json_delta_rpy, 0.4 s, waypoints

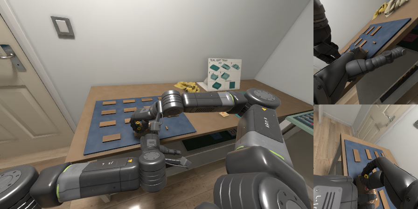R 423 -211 71, 6 4 -100, 84 54 7, 4, tips 20 38 123, 23 53 124, 6 62 125, -10 43 56, -22 42 51. L 337 -235 7, 19 -13 -97, -80 55 -23, 96, tips 120 -16 56, 27 -147 92, 4 -159 94, -9 -30 77, -19 -32 72. Base. Head -38 30. Camera 151 -56 469, 59 -53 -61, -60 -79 10

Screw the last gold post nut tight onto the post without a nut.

{"right": {"position": {"x": 1.8, "y": -3.6, "z": -0.9}, "rotation": {"roll": -0.2, "pitch": 0.2, "yaw": -0.2}, "grip": 0.11, "thumb": {"thumb_x": 0.1, "thumb_y": -3.0, "thumb_z": -0.9}, "index": {"index_x": 0.4, "index_y": 4.0, "index_z": -0.5}, "middle": {"middle_x": 0.4, "middle_y": 4.0, "middle_z": 0.2}, "ring": {"ring_x": 0.7, "ring_y": -1.2, "ring_z": -0.1}, "little": {"little_x": 0.7, "little_y": -0.9, "little_z": 0.7}}, "left": {"position": {"x": -0.4, "y": 0.6, "z": -4.3}, "rotation": {"roll": 0.9, "pitch": 1.3, "yaw": 0.2}, "thumb": {"thumb_x": 0.2, "thumb_y": -0.2, "thumb_z": 0.1}, "index": {"index_x": 2.4, "index_y": -1.5, "index_z": -2.8}, "middle": {"middle_x": 1.2, "middle_y": 2.4, "middle_z": 4.2}, "ring": {"ring_x": -0.3, "ring_y": 0.1, "ring_z": 0.7}, "little": {"little_x": 1.5, "little_y": 0.2, "little_z": 0.6}}}
